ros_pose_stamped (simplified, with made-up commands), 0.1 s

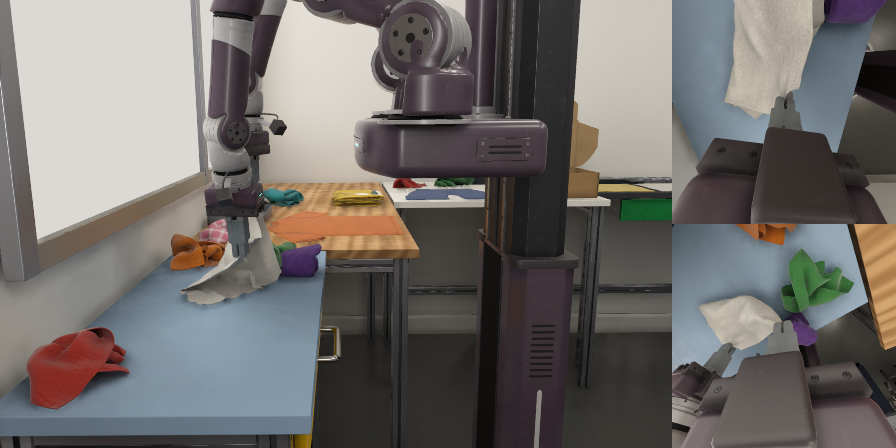R 371 -205 979, -1 0 -100, -43 -90 1, 2. L 365 -27 892, -3 -19 -98, -98 18 0, 2. Base. Camera 183 993 1136, 0 -98 -19, -100 0 -1
right_pose: {position: {x: 0.3708, y: -0.2046, z: 0.9794}, orientation: {x: 0.976, y: -0.220, z: -0.005, w: 0.002}}
right_gripper: {position: 0.0016}
left_pose: {position: {x: 0.3655, y: -0.0271, z: 0.8916}, orientation: {x: 0.638, y: -0.764, z: 0.061, w: 0.073}}
left_gripper: {position: 0.0024}
base: {forward: 0.0000, left: 0.0000, turn_left: 0.000}

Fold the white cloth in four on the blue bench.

right_pose: {position: {x: 0.3677, y: -0.1942, z: 0.9966}, orientation: {x: 0.966, y: -0.258, z: -0.005, w: 0.002}}
right_gripper: {position: 0.0027}
left_pose: {position: {x: 0.3625, y: -0.0106, z: 0.9179}, orientation: {x: 0.645, y: -0.758, z: 0.062, w: 0.078}}
left_gripper: {position: 0.0032}
base: {forward: 0.0001, left: -0.0001, turn_left: 0.000}
